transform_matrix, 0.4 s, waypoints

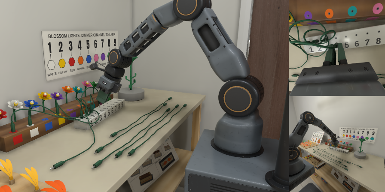R 595 -74 90, 45 3 -89, 5 -100 -1, 10. Base. Camera 51 790 366, 37 -89 -25, -92 -38 0
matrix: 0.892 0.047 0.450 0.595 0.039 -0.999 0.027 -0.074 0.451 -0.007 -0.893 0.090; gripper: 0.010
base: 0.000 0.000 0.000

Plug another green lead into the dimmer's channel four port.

matrix: 0.883 0.030 0.468 0.610 0.024 -1.000 0.018 -0.072 0.468 -0.005 -0.884 0.082; gripper: 0.000
